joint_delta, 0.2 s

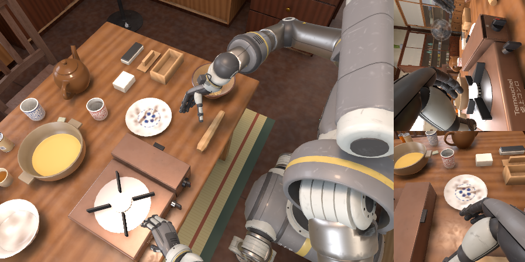R joints 74 37 -68 120 -132 75 -67, 548 12 191, -15 67 -73, 86 -28 -43, 81, tips 13 -10 103, 18 89 104, 3 90 105, -11 90 102, -24 88 86. L joints -26 41 34 128 73 -35 -71, 462 383 154, 63 25 -73, -56 80 -21, 44, tips 12 -11 105, 18 -68 105, 3 -68 105, -10 -68 102, -23 -70 92. Torso joints 199. Camera 297 447 945, 24 -45 -86, -88 -47 0

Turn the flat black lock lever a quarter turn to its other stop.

R463489510480486456536500 L469491440496566570321501t500500500i500500500m500500500r500500500l500500500
